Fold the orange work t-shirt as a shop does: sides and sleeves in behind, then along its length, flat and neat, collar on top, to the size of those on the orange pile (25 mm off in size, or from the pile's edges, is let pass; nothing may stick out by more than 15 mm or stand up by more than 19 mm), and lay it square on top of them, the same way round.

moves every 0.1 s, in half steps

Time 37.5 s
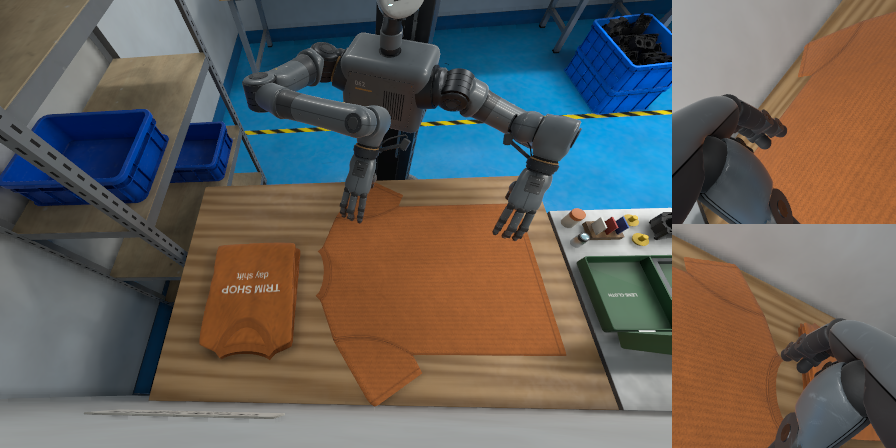C561 R502680369500600500459500409096t517487622i529606624m506607625r482607621e434637435 L596679353501600499540500592096t517513622i529394623m506393625r482393621e641690435

hold
R500496500 L500496500
R500486500e500486500 L500486500e500486500
R500470500e500470500 L500470500e500470500
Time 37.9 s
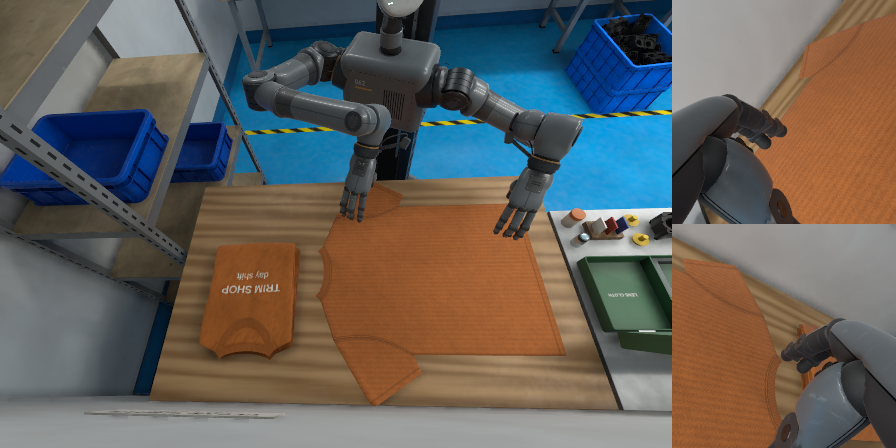C561 R502677369500600500459500409096t517487622i529606624m506607625r482607621e434636435 L596677353501600499540500592096t517513622i529394623m506393625r482393621e641689434

R499458501e500460500 L500458500e500460500
R499450501e500456500 L500450503e500454497
R500448500e501452501 L499448501e502452496
R500456500e500458500 L500456500e500458497
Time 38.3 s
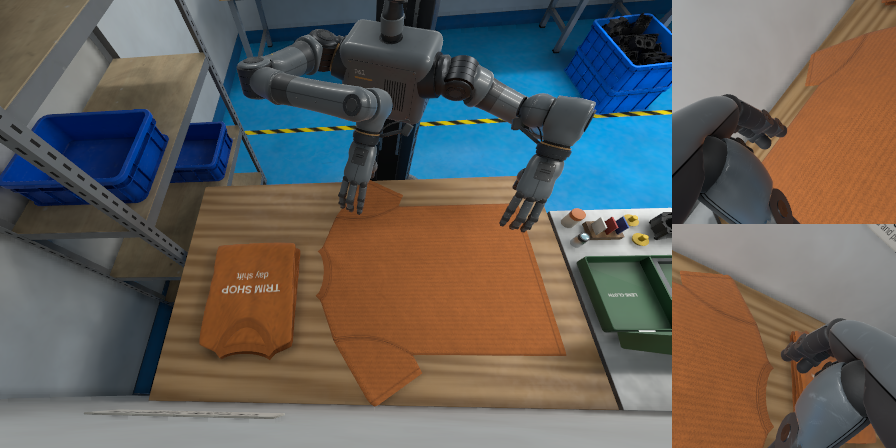C561 R502668369500600500459500409096t517487622i529606624m506607625r482607621e434626435 L596667354501600499540500592096t517513622i529394623m506393625r482393621e641679434

R500462500e500462500 L500462500e500462500
R500462500e500462500 L500462500e500462500
R500462500e500462500 L500462500e500462500
R500462500e500462500 L500462500e500462500
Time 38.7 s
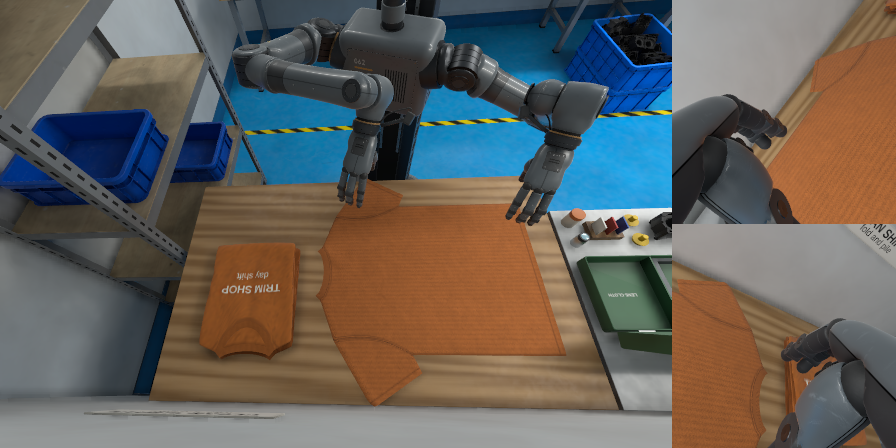C561 R502658369500600500459500409096t517487622i529606624m506607625r482607621e434618435 L596657353500600499540500592096t517513622i529394623m506393625r482393621e641670434

R501464501e500462500 L500464500e499464501
R501462501e500460500 L500462500e499462501
R500460500e500458500 L499458501e500458500
R499462501e500460500 L499462501e500460503
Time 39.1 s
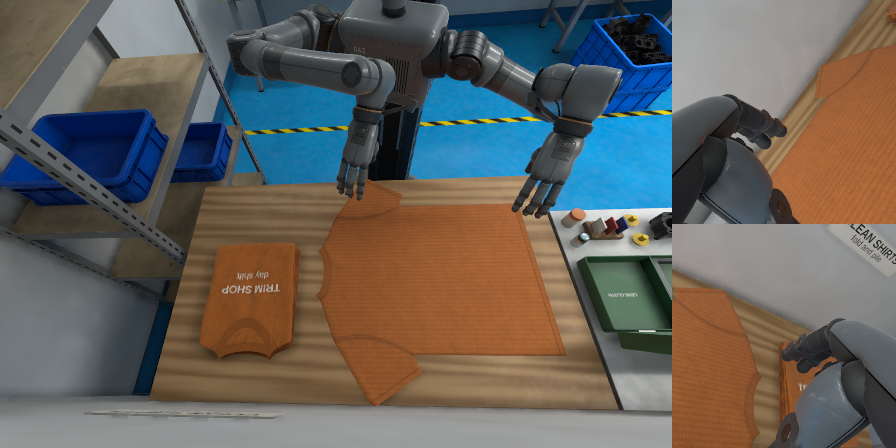C561 R502650369500600500460500409096t517487622i529606624m506607625r482607621e434609435 L596650353500600499540500592096t517513622i529394623m506393625r482393621e641661434

R499474501e499468499 L500474500e500468508
R500488500
L500498500
L500500500
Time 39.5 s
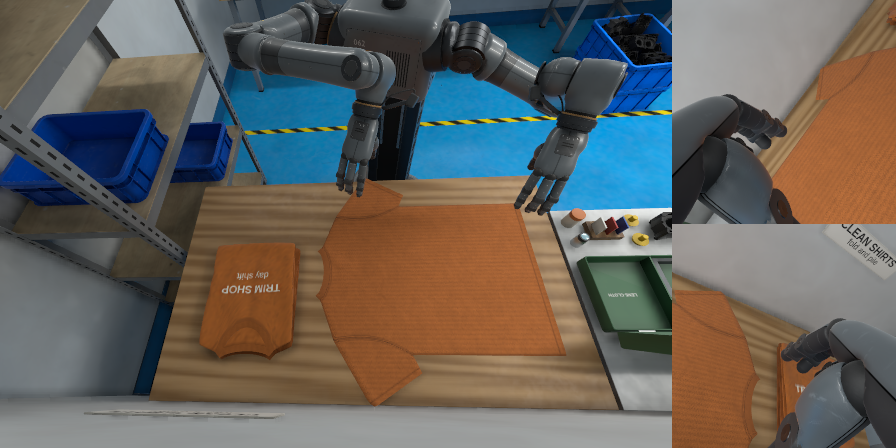C561 R502647369500600500460500409096t517487622i529606623m506607625r482607621e434605435 L596647354501600499540500592096t517513622i529394623m506393625r482393621e641657435

hold
hold
hold
B500500508
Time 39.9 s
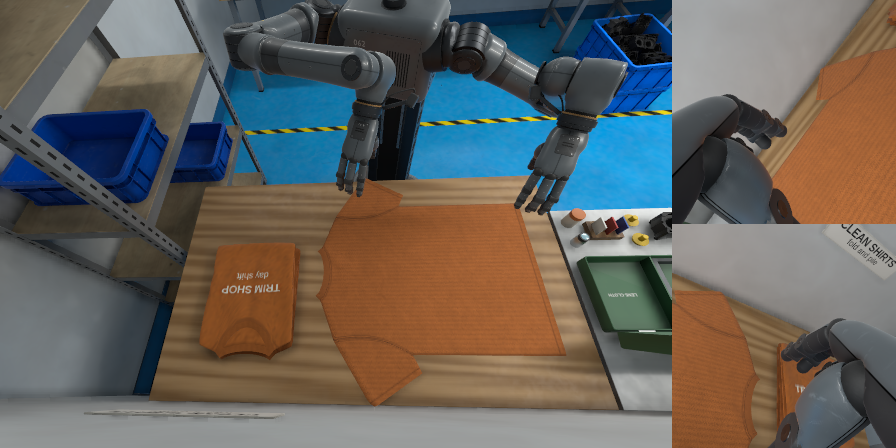C561 R502647369500600500460500409096t517487622i529606623m506607625r482607621e434605435 L596646354501600499540500592096t517513622i529394623m506393625r482393621e641657435

B500500522
L503500500 B500500540
R506500500 B500500554
L507500502 B500500563
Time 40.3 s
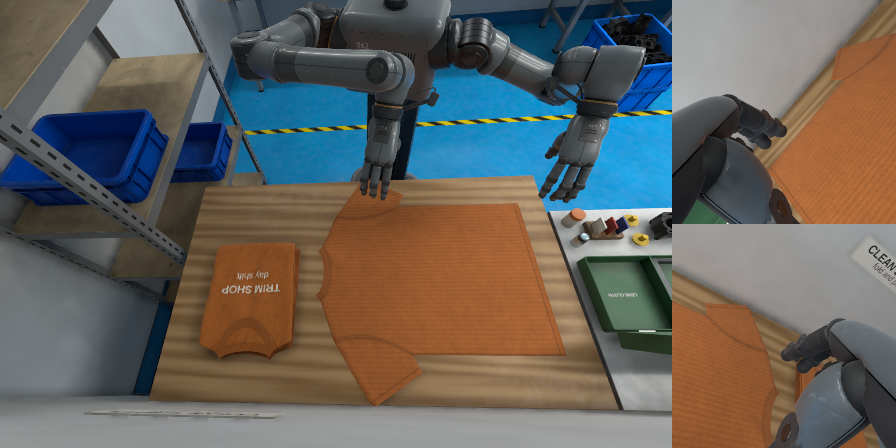C561 R515647366500600500469500405096t517487622i529606623m506607625r482607621e440605425 L609646361501600500531500595096t517513622i529394623m506393625r482393621e646657446

B500500568
L500500503 B500500568
B500500563
L499498501 B500500555
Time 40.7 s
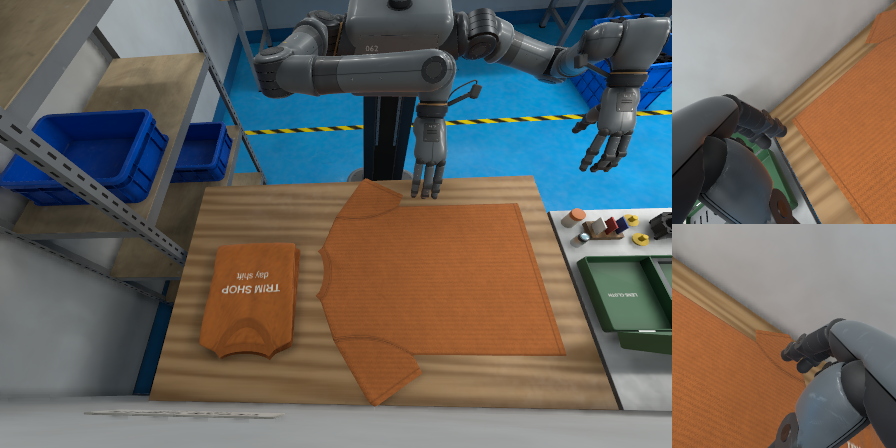C561 R544647366500600500491500400096t517487622i529606624m506607625r482607621e456605408 L637647382501600500509500600096t517513622i529394623m506393625r482393621e653658470

B500500542
L499498499 B500500527
L496498498
R493500498 L493498495
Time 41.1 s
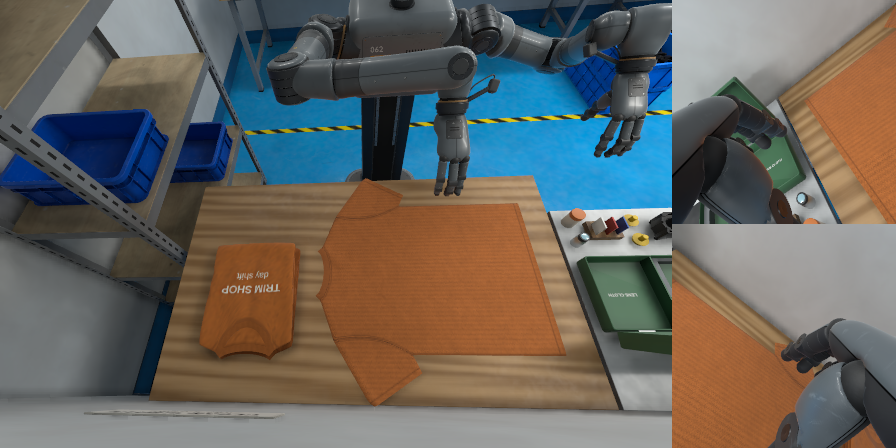C561 R553647367500600500498500400096t517487622i529606623m506607625r482607621e464605401 L645646390500600499501501600096t517513622i529394623m506393625r482393621e654657482

hold
hold
L501500501
hold
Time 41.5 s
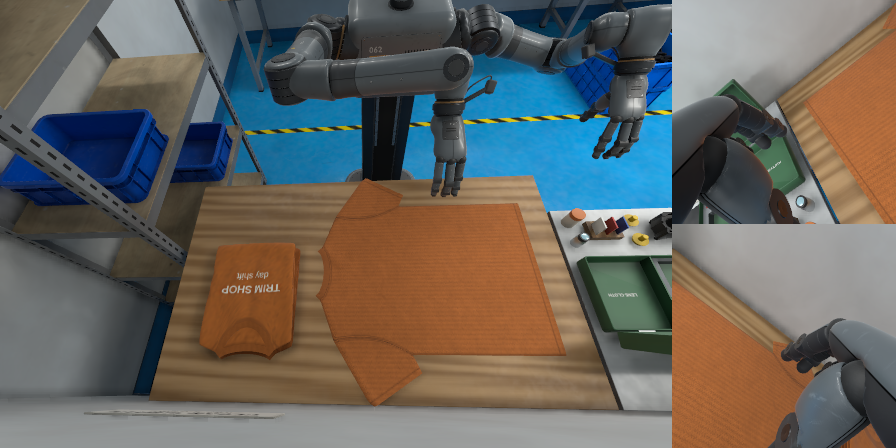C561 R551647366500600500498500400096t517487622i529606623m506607625r482607621e463605401 L644646388501600500502500600096t517513622i529394623m506393625r482393621e654657481

hold
hold
hold
R491514502t500502501i500499501m500499500r500499500 L497510500500502500500t500497501i500501501m500501500r500501500
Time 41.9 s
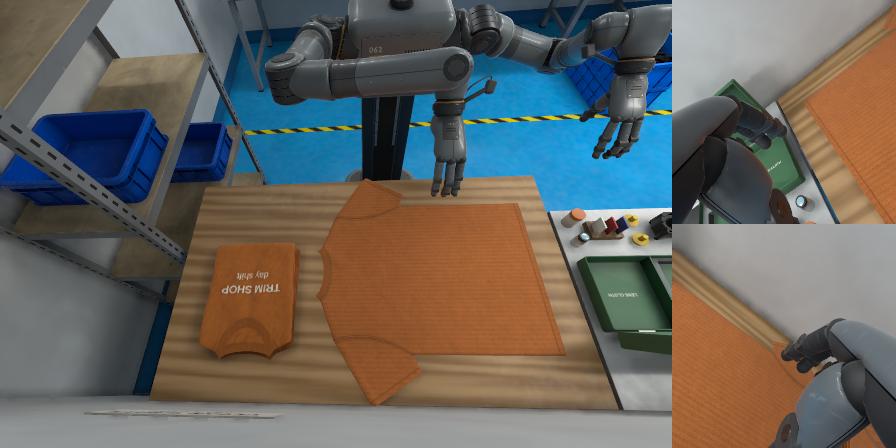C561 R551647367500600500498500400096t517487622i529606624m506607625r482607621e463605401 L644646388501600500502500600096t517513622i529394623m506393625r482393621e654657481

R484526506t500508502i500496501m500498500r500497500 L497522500500504503500t500492502i500504501m500502500r500503500
R480534510t500502501i500499501 L496530498500504503500t500497501i500502501
R477538510500498500500t500501501i500498501m500496500r500497500 L494532500500504500500t500490502i499507502m500507500r500503500
R475542512r500498500 L494534500499506499500t500502500i500501501m500503500
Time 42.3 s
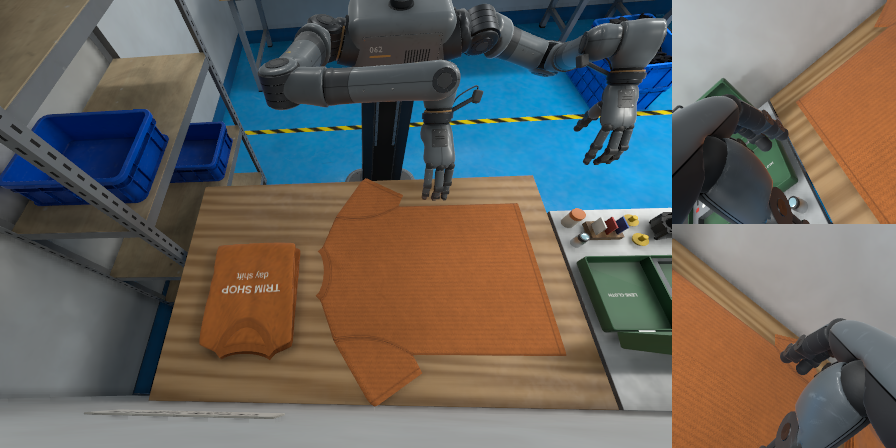C561 R547655369500600500499500400096t517491623i529603625m506604625r482603621e458608402 L643653388500600500505500600089t517505624i528400625m506398625r482397621e653660483

R475544514t500503501i500497501r500498500 L493536498500506500500t500501500i500502500r500502500
R472548517r500497500 L494542500500506500500t500503499m500501500r500502500
R471550519500498500500t500512503i500494502m500496501r500495500 L493544498500508500500t500498500i500502500m500503500r500502500
R469552520t500502500i500496500m500495500 L493546498500508500500t500495501m500501500r500504500
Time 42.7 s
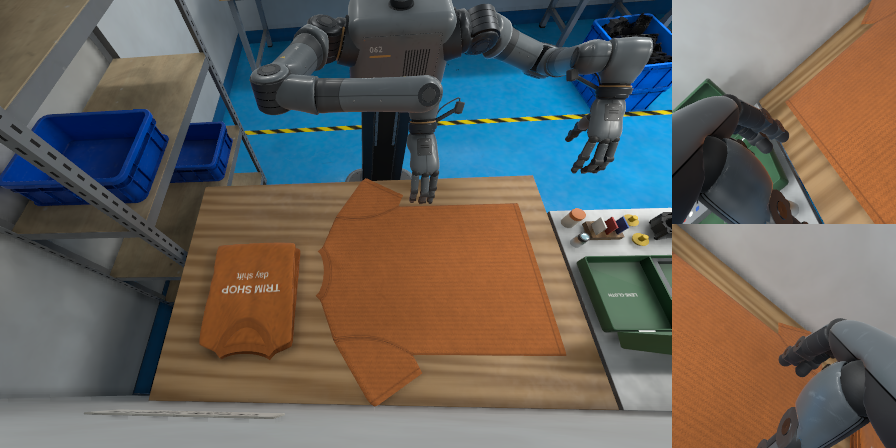C561 R542665372500600500499500400089t517496624i528600625m506602625r483600621e452612403 L642661388500600500510500599090t517506624i528400625m506399625r483399621e650664486

R468552521t500500499r500495500 L490546498500508500500t500487502i500506501m500503500r500505500
R468554524501498499500t500498499m500496500 L490548498500508500500t500497500i500503500m500504500
R469554526t500501499i500498499m500495500r500496500 L492550500500508500500t500492501i500505501r500504500
R469554528500498500500t500503500 L493552498500508500500t500505499i500499499r500502500
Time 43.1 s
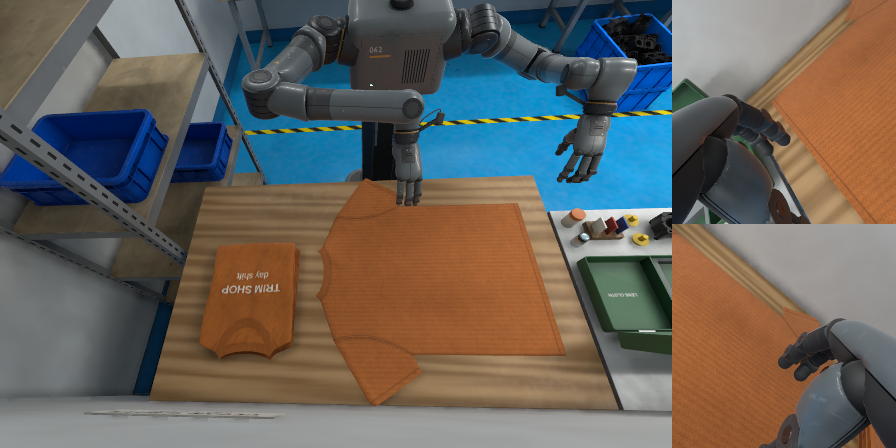C561 R535677377501600500500500400082t517497624i528596625m506595625r483595621e445617405 L640672388500600500516500599078t517499625i528405625m506403625r483404621e647668490

R469554531t500503500i500496500m500495500r500496500 L493552498500508500500t500500499i500502499m500505500r500505500
R469556531501498501500t500504500i500495500 L493554498500508500500m500505500
R470554533501496501500m500495500r500495500 L492554500500508500500i500504500m500505500r500505500
R470554533t500503500i500496500 L493554498500508500500t500497500i500505500m500504500
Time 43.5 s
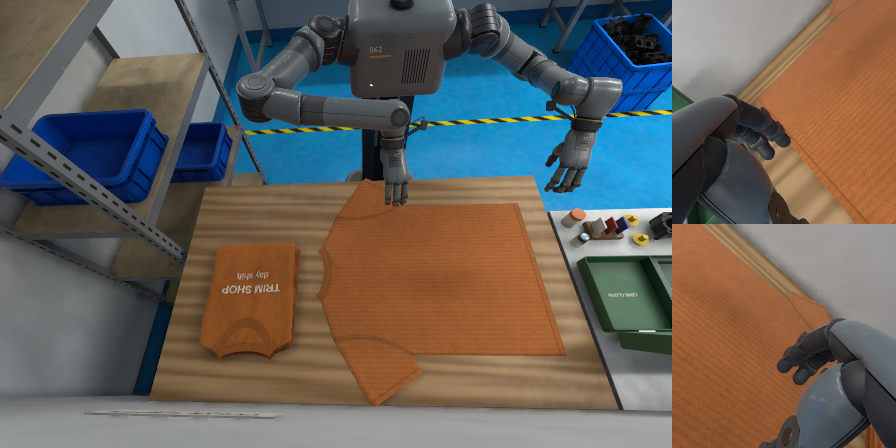C561 R527690384500600500503500400071t517502624i528590625m506589625r484589621e440621408 L639686387500600500523500597073t517498624i528408625m506409625r484410621e644670493

R472554534500498500500t500503500i500495500m500495500r500495500 L493554498499508499500t500494500m500502500r500505500
R472552534500498500500t500503500 L492554500499510499500t500480500i499511501m500506500
R472550534500498500500t500503500i500495500m500495500r500496500 L492552500500510500500t500498500i500504500m500505500r500504500
R473548536501498499500t500503500i500496500m500497500r500497500 L493552498499508501500t500501500i500500499m500501500r500503500
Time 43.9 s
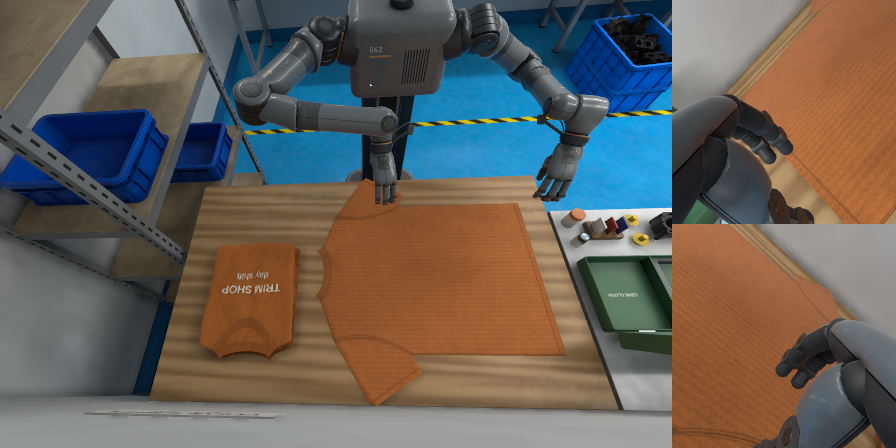C561 R521702392500600500504500400063t517505624i527585625m506584625r484585621e435626411 L637698387500600500530500595056t517488624i527417625m506415625r484414621e642673495

R474546537500496500500t500503500i500495500m500496500r500496500 L492552497499508501500t500495499i500505499m500504500r500504500
R476544539t500503500 L492550497500508500500t500500499i500502500m500502500r500502500
R477542540500498500500t499504500i500496500m500496500r500496500 L493548498500506500500t500497499i500504500m500505500r500504500
R480540540 L494546500500506500500t500498500i500502500m500501500
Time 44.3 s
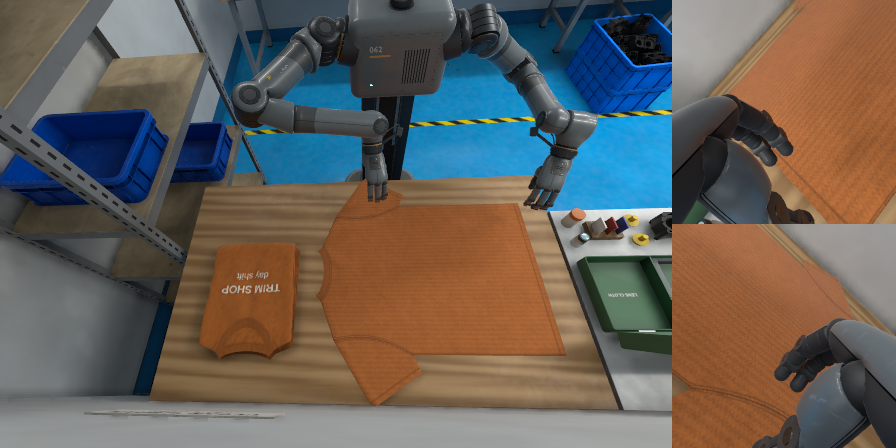C561 R516712400500600500506500400054t517509624i527580625m506580625r484580621e431630414 L635709386500600500535500594052t517487623i527419624m506418625r484418621e640675496

R480538540500498500500t500504500i500497500m500497500r500497500 L493544498500508500500t500489500i499507500m500503500r500505500
R481534539500496500500t500504500r500498500 L493540498500508500500t500498500i500503500m500504500
R483532537t500504500i500497500m500497500r500497500 L493538498500506500500t500492499i500505499r500504500
R484530536501498501500t500504500i500498500 L496536498500504500500t500502500i500501500m500502500r500502500
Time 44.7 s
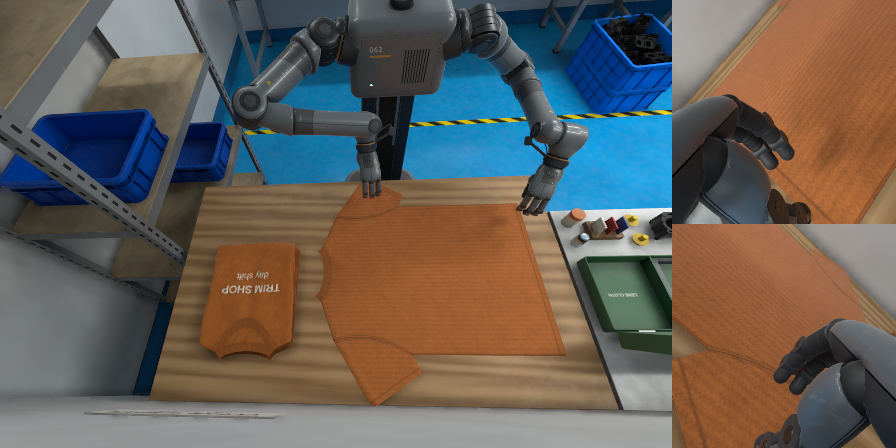C561 R512719409500600500508500400047t517514624i526577625m506577625r485577621e429635416 L634718386500600500540500592040t517480623i526425624m506422625r485423621e639676496

R487526533t500505500i500498500m500498500r500497500 L496532498500504500500t500499500i500501500r500502500
R489522529500498500500t500502500i500498500 L496530498500506500500t500493499i500505500m500503499
R490520525t501511498i499493499m500496499r500499500 L494524500t500501500i500499500m500501500
R492512515t500503500i500498500m500499500 L497514500t500494500i500503500m500503500
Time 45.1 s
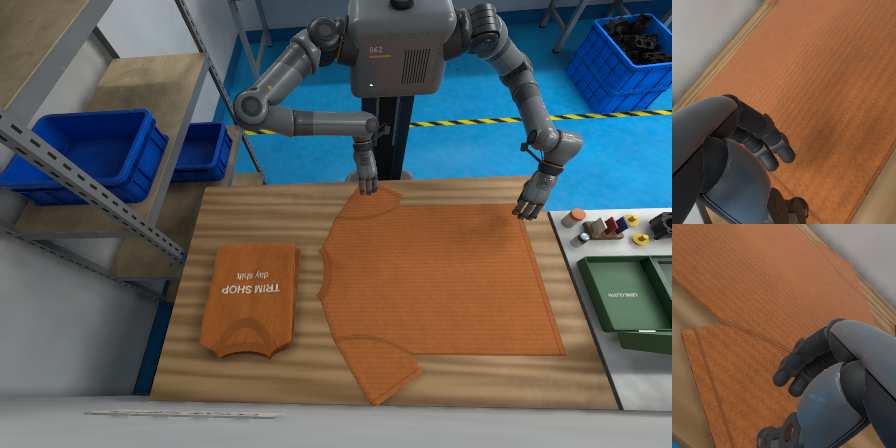C561 R509724415500600500509500400036t517521623i526572624m506574624r485575621e428639418 L633724386500600500543500590036t517478623i526426624m506423624r485424621e638677495

Rt499500500i500501500 Lt500505501i500498501
Rt499496500
Rt500498500i500502500m500501500 Li500498500
R500500500 L500502500
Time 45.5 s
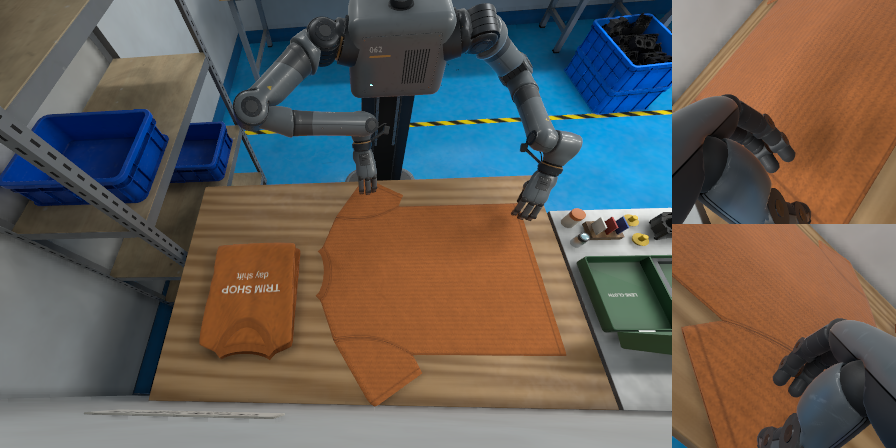C561 R509724415500600500509500400040t517519623i526575625m506575625r485575621e428639418 L633724385500600500543500590039t517481624i526425625m506425624r485424621e638678495

R500508503 L501508504499502499500
R500516506 L503516506
R501522507501500499500e524494478 L505522506
R498526507e546470455 L507524507
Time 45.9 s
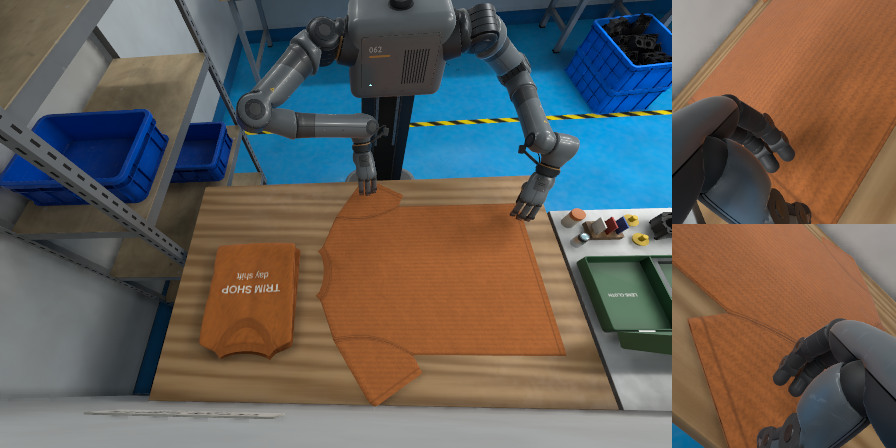C561 R509728416501600500509500400040t517519623i526575625m506575625r485575621e430639416 L634728387501600500544500590040t517481624i526425625m506425624r485424621e637678496

R497524503e549468455 L507524507
R497518503e541478468 L505520506
R497510503e526488481 L504512504
hold
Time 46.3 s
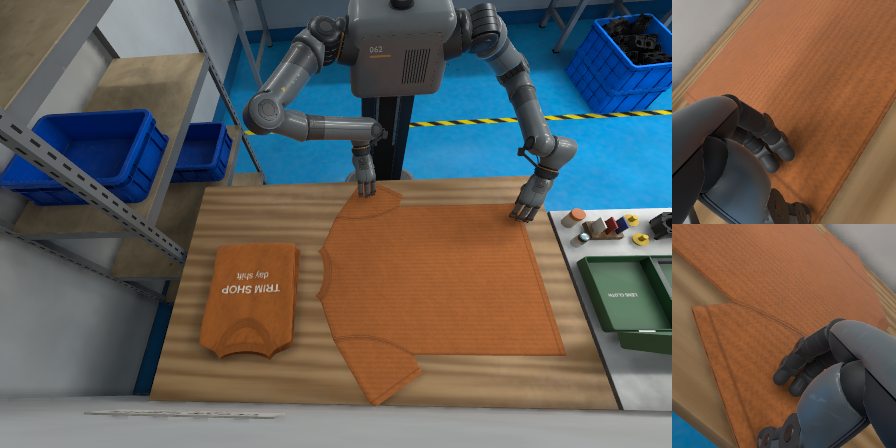C561 R509732416501600500509500400040t517519624i526575625m506575625r485575621e438634409 L635732388501600500544500590040t517481624i526425625m506425624r485424621e636678497

L497500500
hold
R500500500
R500502500 L500502500
R500504500 L500504500
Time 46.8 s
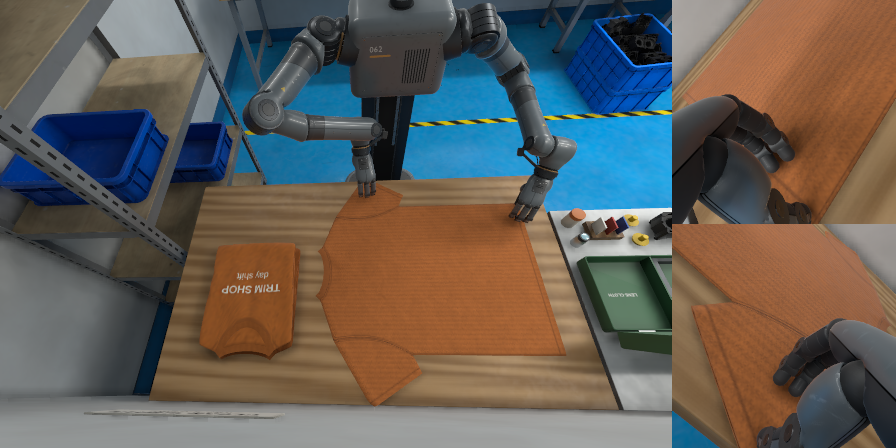C561 R509732416501600500509500400040t517519624i526575625m506575625r485575621e439634409 L635732388501600500544500590040t517481624i526425625m506425624r485424621e636678497

R500504500 L501506501
R500504500 L501506501
R500506500 L500506500
R500506500 L500508500
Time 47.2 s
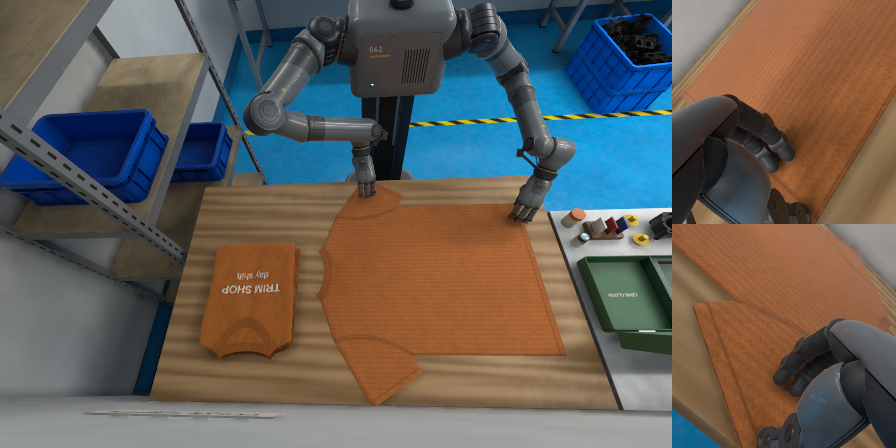C561 R509733417501600500509500400040t517519624i526575625m506575625r485575621e439635409 L635733388501600500544500590040t517481624i526425625m506425624r485424621e636679497

R500506500 L500508500
R500506500501500501500
hold
Ri500501500 Lm500499501
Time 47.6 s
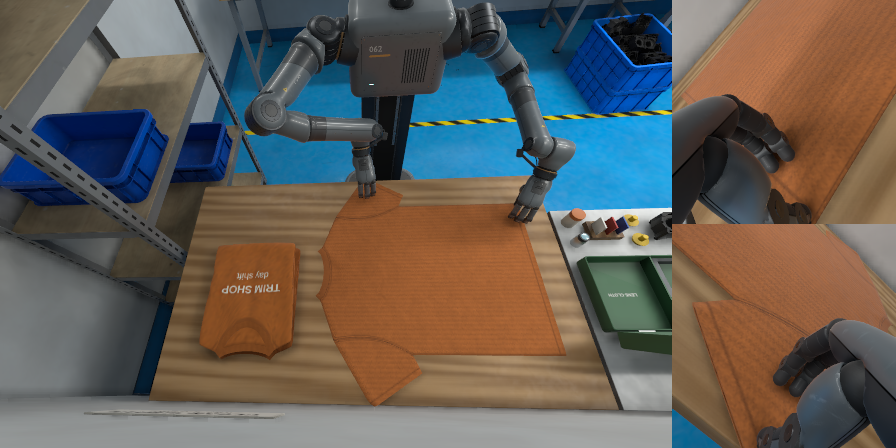C561 R509733416500600500509500400040t517519624i526575624m506575624r485575621e440635408 L635733388501600499544500590040t517482624i526425624m506426624r485424621e636679496

hold
hold
Re519490488
R500504500t500504500i500499500r500495500 Lt500496500i500501500m500501500r500505500
R500504497t501512498i500494499m500497499 L499506499t501489498i500505499m500503499r501507500
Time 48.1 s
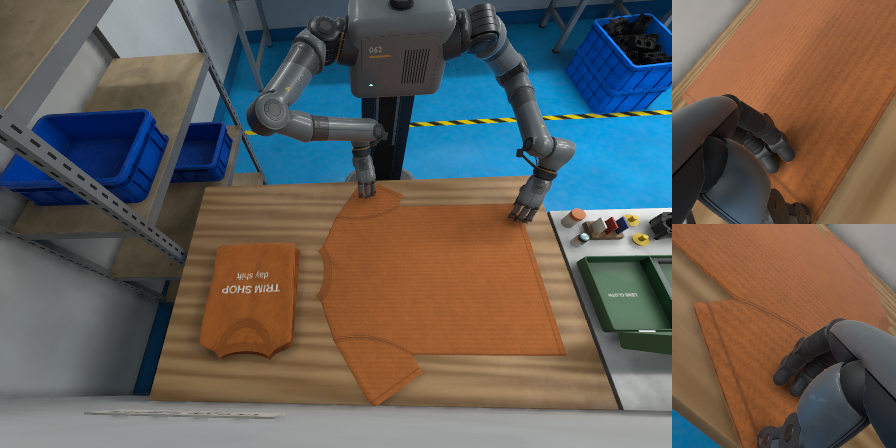C561 R509733416500600500509500400039t517519624i526574624m506575624r485574621e442633407 L635733388501600499544500590039t517482624i526425624m506426625r485425621e636679496

R499504496t502525494i499487498m500493499r500495500 L496506496t502477495i499512498m500506498
R499504496t503535487i498480495m500489497r500497500 L497506494t503467489i499519496m500510498
R500504497t503530487i498481494m500489497r500496500 L499506496t503468486i498520494m500512497r500503500
R501504499t502514495i499488497m500492499r501494500 Lt502482492i499513496m500509498r500505500
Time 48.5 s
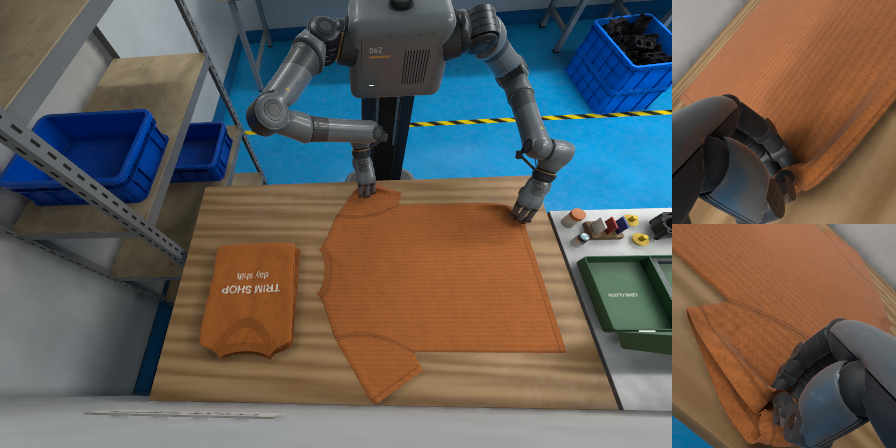C561 R509734415500600500509500400000t518548616i525560622m506564621r486568621e442633407 L634734386500600500544500590000t518453616i525439622m506436622r486432621e636679496

R500502497t501504500i499492499r501494500 L501504499t501494499i499509498m500506500r501506500
R500502494t500500501i500494499m500499501r500495500 L500504497t501499501i499507499m500502501r501506500
R500504494t500498502i500495499m500499501r500495500 L499506496t500501502i499506499m500502501r500505500
R502506493t500495503i500497500r500496500 L497508494t500503503i500504500r500504500
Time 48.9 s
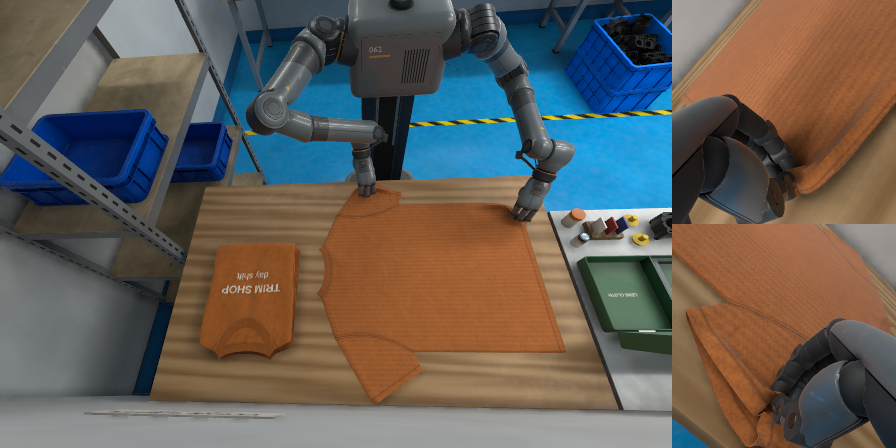C561 R509733415500600500509500400000t518545618i525559623m506560622r486561621e442633407 L634733386500600499544500590000t518454618i525441623m506440623r486439621e636680495

R502506493t500495503i500498500m500500501r500497500 L497508494t500504503i500503500r500503500
R499504493t500496502r500497500 L499508496t500504502i500501500m500500501r500503500
R499504493t501503500i500498500m500499501 L499508496t501500501i500502500m500501501r500503500
R499504493i500498500 L497508494i500501500
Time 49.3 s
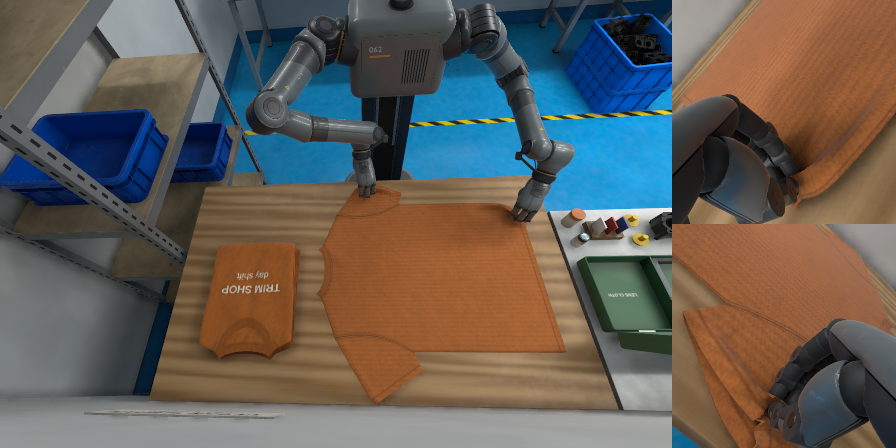C561 R509733414500600500509500400000t517541621i524556623m506558623r486558621e442632407 L634733385501600499544500590000t517458621i524443623m506442623r487443621e636680494

R500504492t502512495i500494498m500497499r500499500 L497508494t501492498i500505499m500502500
R500506492t502518492i499490496m500495498r500498500 L497508494t502486494i499508497m500504499r500501500
R500506492t504525487i499486494m500493498 L497506494t503478489i499513495m500506498r500502500
R500504492t504527486i499484494m500494498 L497506494
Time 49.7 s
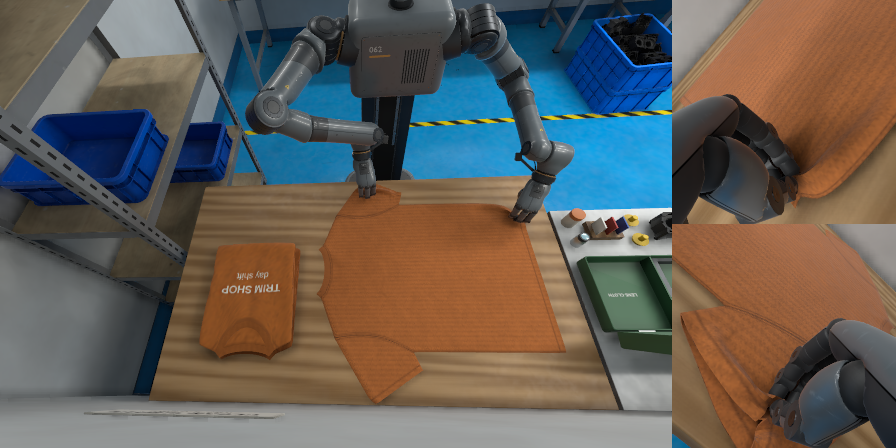C561 R509733413500600500509500400000t517543620i524556622m506555622r487556621e442632407 L633733384501600499544500590000t517456620i524444623m506445623r487445621e636680493

Rt505528484i499483493m500493498r500499500 L499508496t505472485i499517493m500507497
Rt505529483i498482492m500493497r500499500 L500508497t505471484i499518492m500508497r500501500
R499506496t506530483i498481492m500492497r500498500 L500506497t506471483i498519491m500508496r500501500
Lt506471483m500509496r500502500
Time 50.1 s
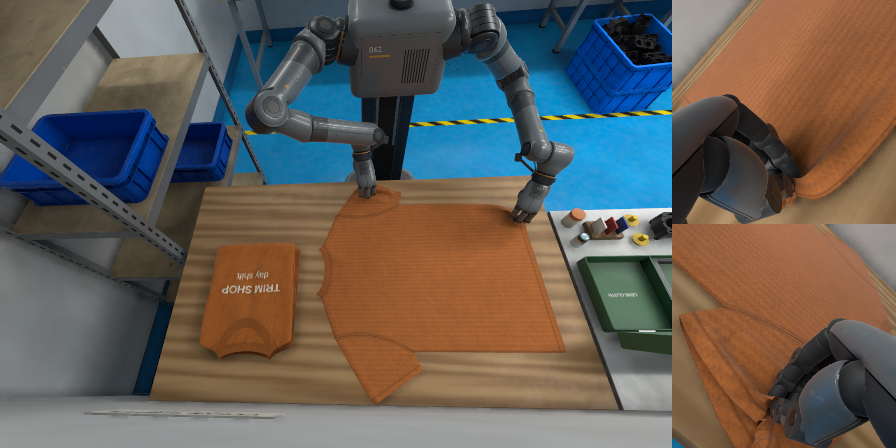C561 R509733412501600500509500400000t517544621i524555623m506555623r487554621e442631407 L633733384501600499544500590000t515454620i524445623m506445623r487446621e636680493

R499504496i498481491m500492496 Li498519491
Rt506532482i498480491m500491496r500498500 L503508500m500510496
Lr500501500
Lt507471483i498519491
R500506497t506532481i498479490m500490496r500499500 Lr500501500
L501508501501500501500
Rt506533481r500499500 Lt507470482m500511495r500501500
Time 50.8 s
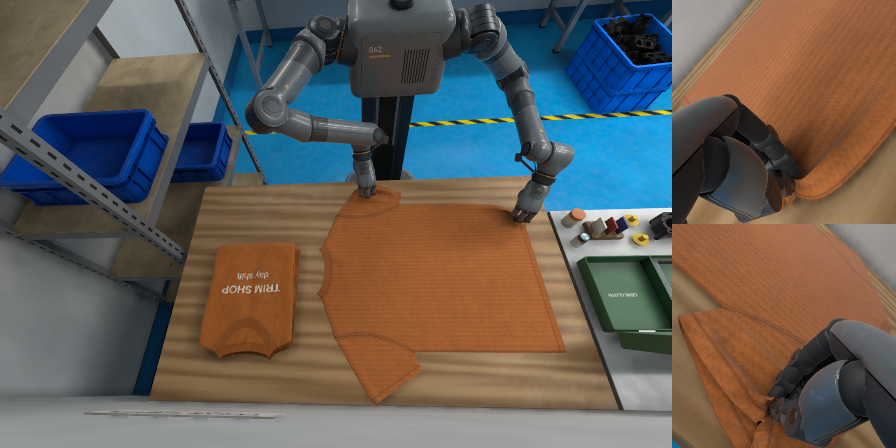C561 R509733412501600500509500400000t516544621i524555624m506554623r487552621e442631407 L633733384500600499544501590000t515454620i524446623m506445623r487448621e636680493

Rm500490495 Li498519490
hold
R500496497 L501504499501498499500
R499478496501500501500 L501496499506494497500
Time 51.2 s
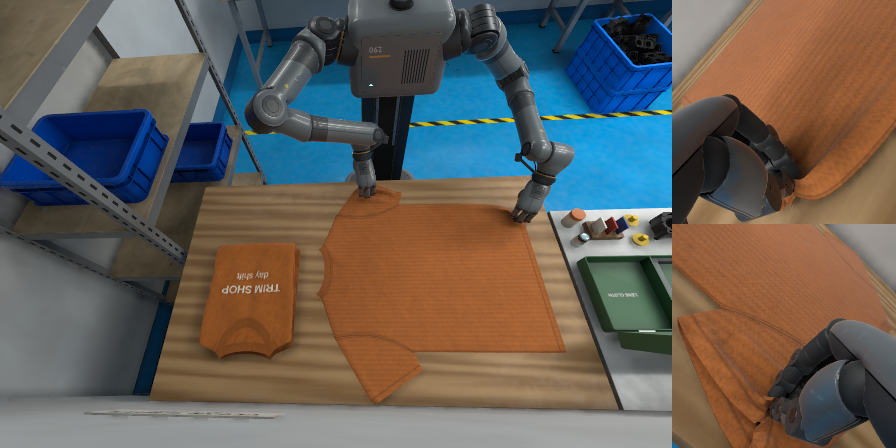C561 R509733412500600500509500400000t516544621i524555624m506554624r487551621e442631407 L633733383500600499543500590000t515454620i524446623m506445623r487449621e636680493

R500464494504502502500 L500488497509492498500
R500458492504502502500i498478489 L502484496506494497500
R500460489504500502500 L502484496504494499500
R499460484506500500500 L500484494506494497500r500501500
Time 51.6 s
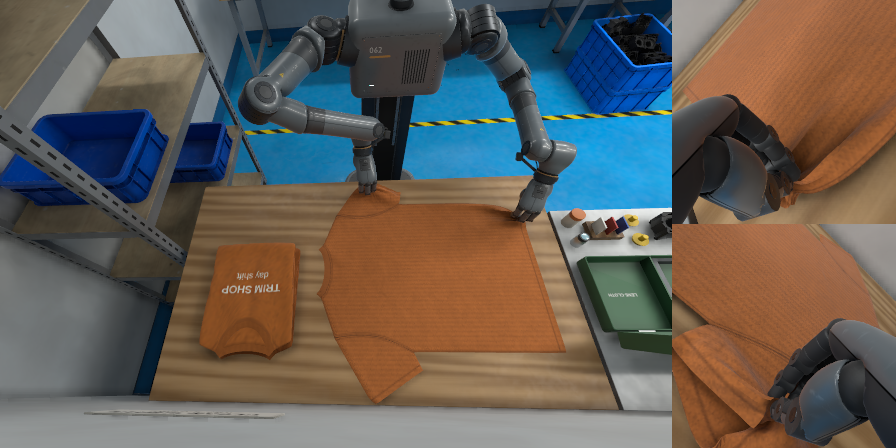C561 R509723410499600504509504400000t516544621i524555624m506554624r487551621e440623408 L633730383502600505538495592000t514452620i524447623m506445624r487449621e637680491

R499462482506502500500 L498484491506494497500
R500464479506502500500 L498486491506494497500
R500466476 L499486490506494497500
R500466473504502502500 L499486490506492497500
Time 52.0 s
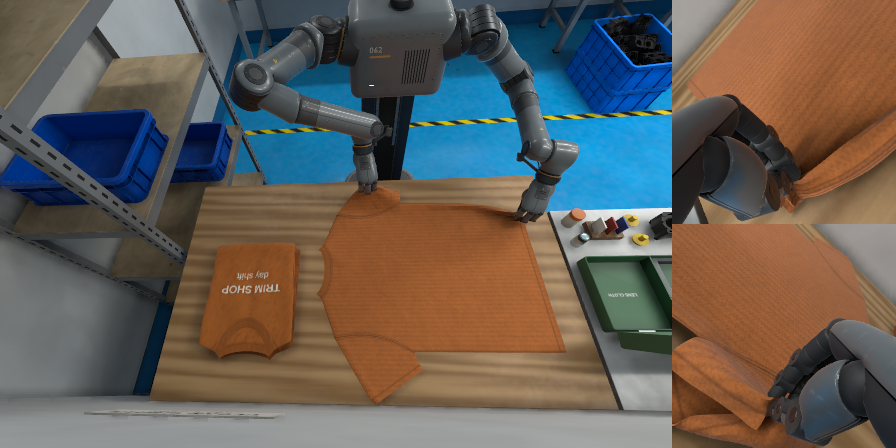C561 R509716406499600507508507401000t516544621i524555624m506554624r487551621e437614410 L633727381503600509534490594000t514452620i524447623m506445624r487450621e638680488

R498468472506502500500 L500488492504492499500
R499468469506500500500 L500488489504494499500i498519491
R500470465506500500500 L499490487506494497500
R500472462 L499490487506494497500
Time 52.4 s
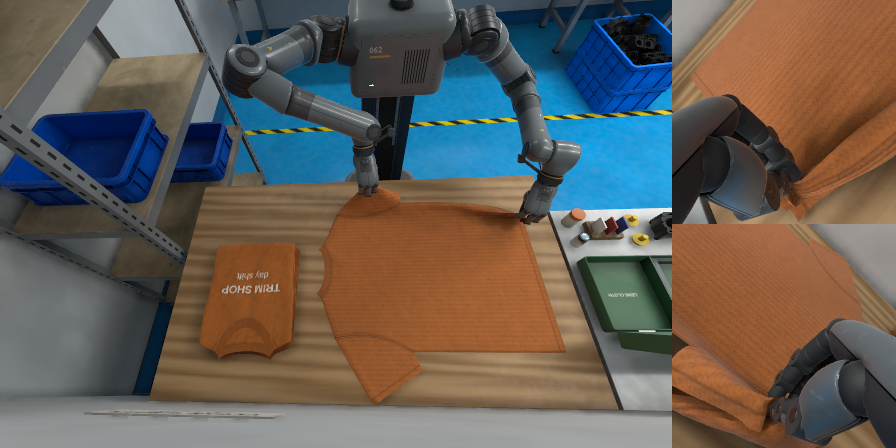C561 R509708398499599512507512401000t516544621i524555624m506554624r487551621e435607414 L633724379504599514528486595000t514452620i524448623m506445624r487450621e639680484

R499474460503502500500 L501490486506494497500m500512494
R498476459506502500500 L501490486504494499500
R499480457506502500500 L501492486504494499500
R500482456 L499492484506492497500
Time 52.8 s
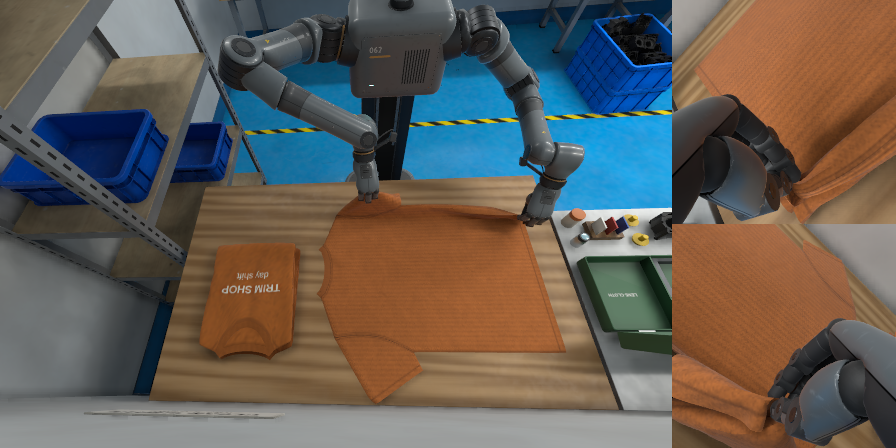C561 R509704390499599515506515401000t516544621i524555624m506554624r487551621e433603416 L633722376504598517524482595000t514452620i524449623m506445624r487450621e640680479

R499482455503500500500 L499494484506492497500
R499484452506500500500 L501494483506494500500t508472483
R499488452506502500500 L499496484506494500500
R499490452506502500500 L499496482506494497500
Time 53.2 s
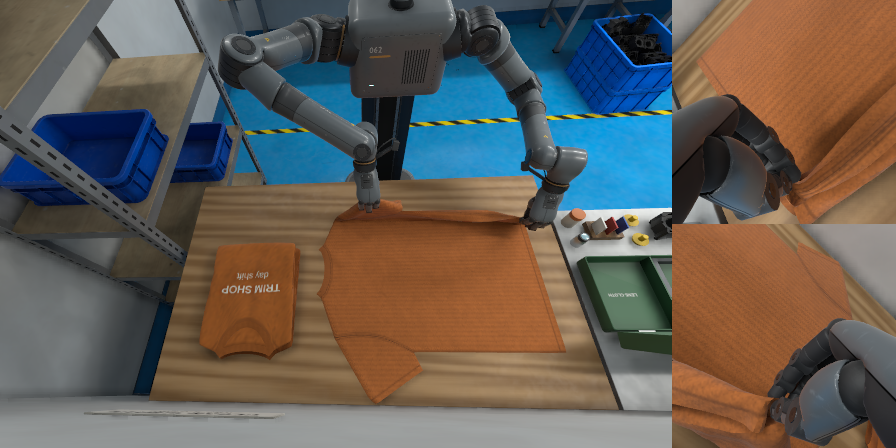C561 R509700379499598519505519402000t516544621i524555624m506554624r487551621e434603416 L633721372504597522518477596000t514451620i524448623m506445624r487450621e640680474

R499494452 L499496482506494497500m500513494
R498496450503502500500 L501498483504494499500r500501500
R497498462503502500500 L499498487503494500500t508472483
R499498482 Li498519490
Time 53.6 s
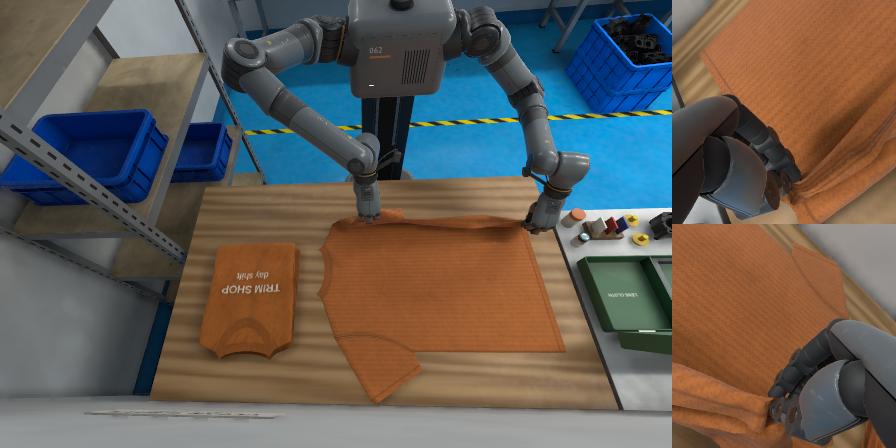C561 R508699370499598522504522402000t516544621i524555624m506554624r487551621e435604414 L633720369503597526514474596000t514451620i524448623m506445625r487451621e640680468

hold
hold
Lt508471482
Lm500514493
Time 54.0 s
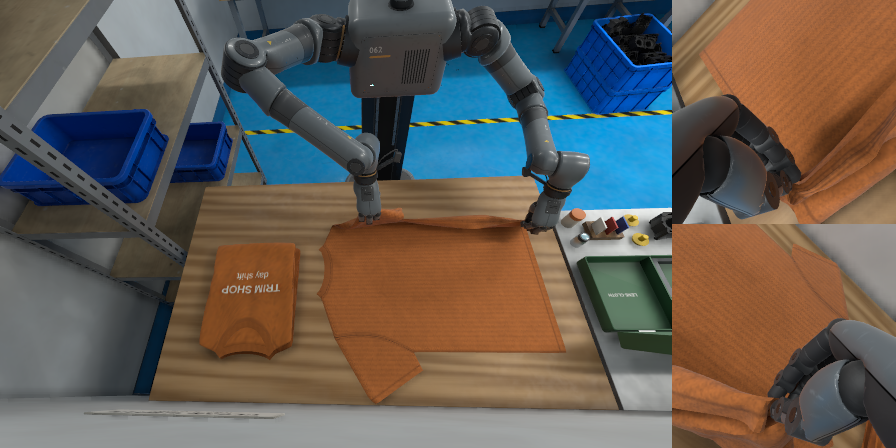C561 R508699370499598521504521402000t516544621i524555624m506554624r487551621e436604414 L633720369503597526514474596000t514451620i524449623m506445625r487451621e640680468

hold
L499500499
hold
hold
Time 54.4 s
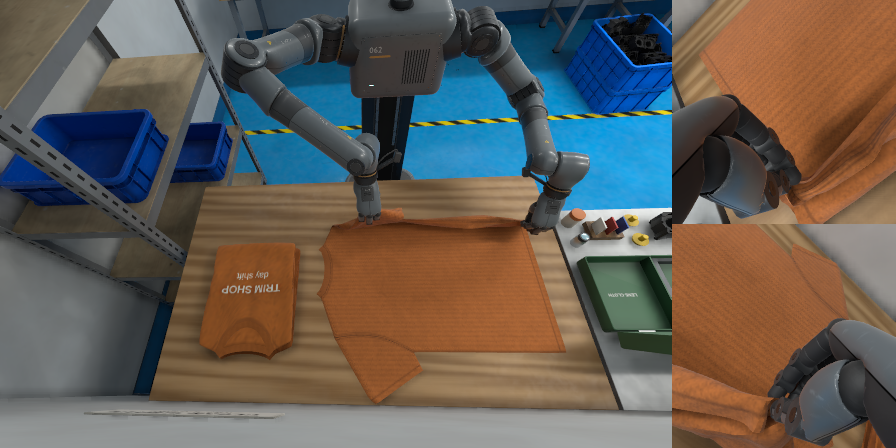C561 R508699370499598521504521402000t516544621i524555624m506554624r487551621e435604414 L633720369503597526514474596000t514450619i524451622m506444625r487451621e640680468

hold
hold
L500500500
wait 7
R499498482503500500500e510498493 L499496493504498499500
R499498460506500500500 L499494484506496497500
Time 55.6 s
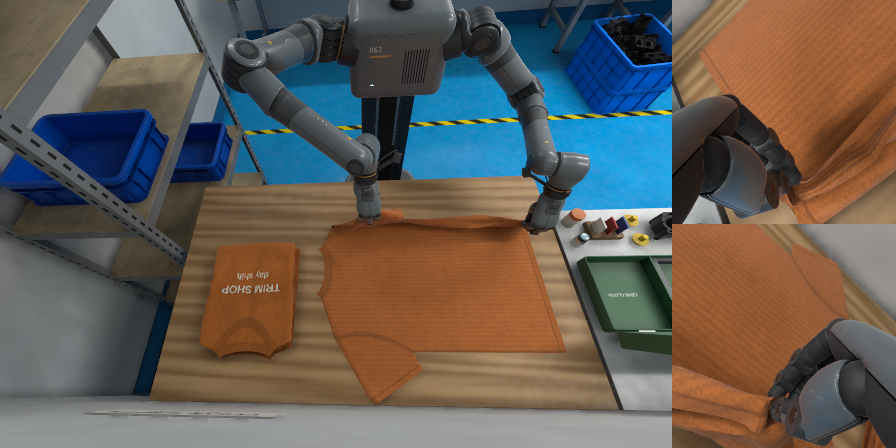C561 R508699369499598522504522403000t516544621i524555624m506554624r487551621e436604414 L633720368503596527513473595000t514450619i524451622m506444625r487451621e640679467

R499502449506500500500 L501496480506494497500
R499506449506502500500 L499500482506492500500
R499508452 L498502483506494500500
R499510455503502500500 L499504484504494499500
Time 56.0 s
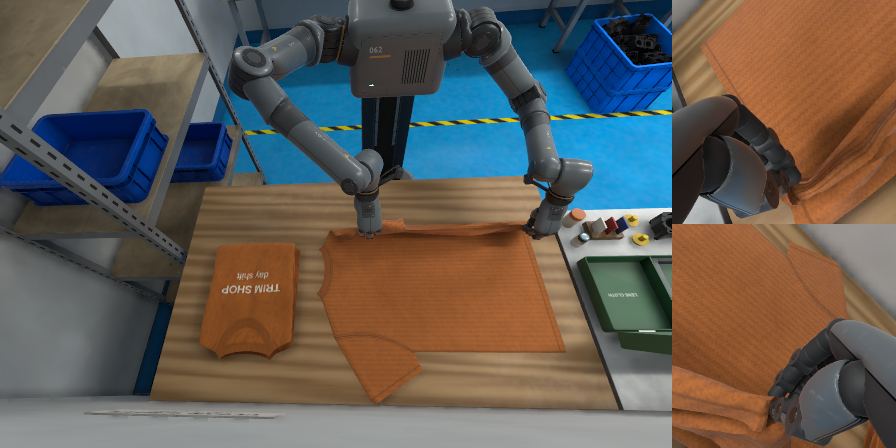C561 R508699359499597526503526403000t516544621i524555624m506554624r487551621e440607410 L633720365503595531508469595000t514450619i524451622m506444625r487451621e639679461

R499514455504502499500 L501504486504494499500
R499516455504500499500 L499506484506494500500
R498520456503500500500 L501506483507494499500
R499520457503502500500 L501506486507492499500
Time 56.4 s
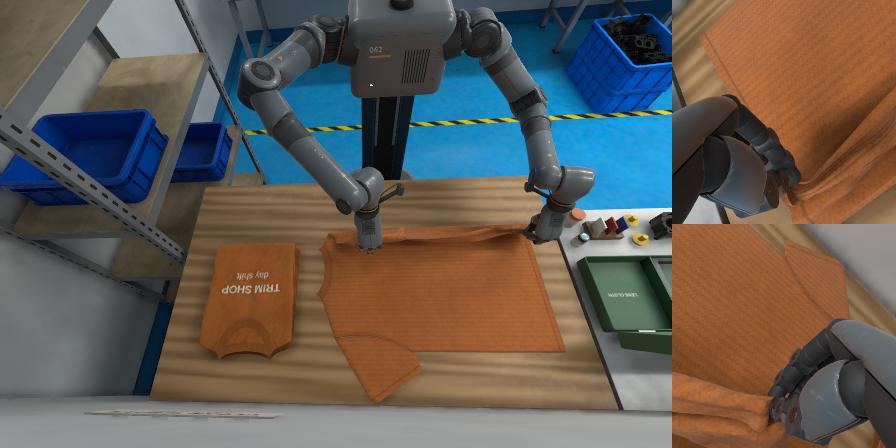C561 R508703348499596530503530405000t516544621i524555624m506554624r487551621e444613407 L633721361501593536503464593000t514450619i524451622m506444625r487451621e638679455

R500522462506502500500 L501506486504492499500
R499524463 L501508486504494499500r500501500
R500526465503502500500 L499510487506494500500
R499528466503502500500 L498510489506494500500t509474484
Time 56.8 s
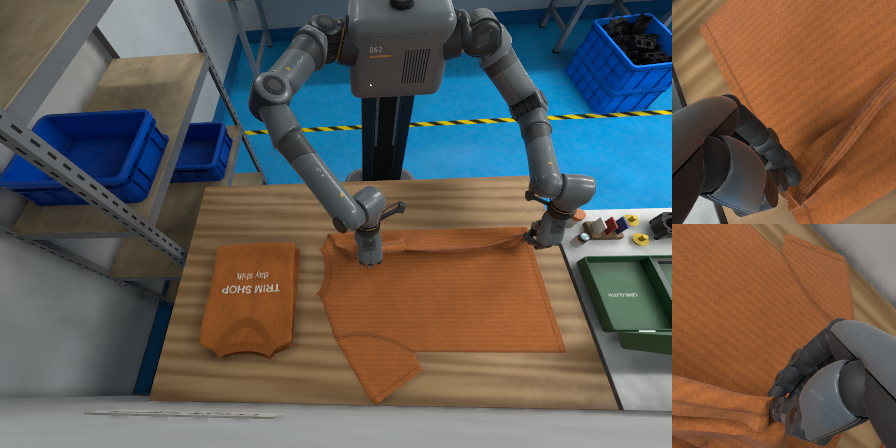C561 R508708340499594533502533406000t516544621i524555624m506554624r487551621e449619403 L633722358500592539499461592000t513448619i524452622m506442626r487451621e637678450

R499530469503500500500 L499510490506494500500m500517491
R500532473504500499500r500499500 L499512490506494500500
R501534475504502499500 L500512492506494500500
R500534476503502500500 L500510492506494500500
